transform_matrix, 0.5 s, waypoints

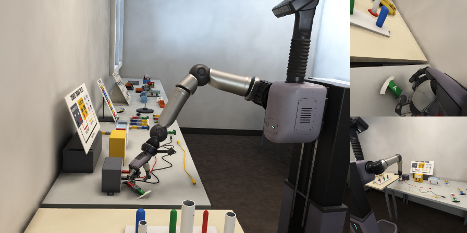R 587 -85 43, -4 7 -100, 91 41 0, 22, tips 13 15 91, 13 64 91, 6 36 62, -8 33 55. Base. Camera 754 1027 568, -24 -94 -23, -97 24 6
matrix: -0.410 0.911 -0.039 0.587 0.908 0.412 0.075 -0.085 0.084 -0.004 -0.996 0.043; gripper: 0.022; thumb: 0.013 0.015 0.091; index: 0.013 0.064 0.091; middle: 0.006 0.036 0.062; ring: -0.008 0.033 0.055
base: 0.000 0.000 0.000

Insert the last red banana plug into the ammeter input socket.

matrix: -0.411 0.911 -0.037 0.583 0.907 0.412 0.084 -0.080 0.092 0.001 -0.996 0.006; middle: 0.005 0.036 0.062; ring: -0.008 0.034 0.055
